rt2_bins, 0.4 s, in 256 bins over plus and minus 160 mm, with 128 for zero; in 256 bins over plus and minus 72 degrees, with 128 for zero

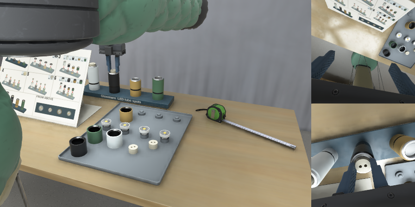R 964 -21 138, 0 0 -100, -13 -99 0, 29. L 618 175 482, 0 0 -100, 0 -100 0, 110. Camera -150 -400 511, 89 14 -43, 16 -99 1

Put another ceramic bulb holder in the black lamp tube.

0 128 128 128 128 128 128 159 128 128 128 128 128 128 0
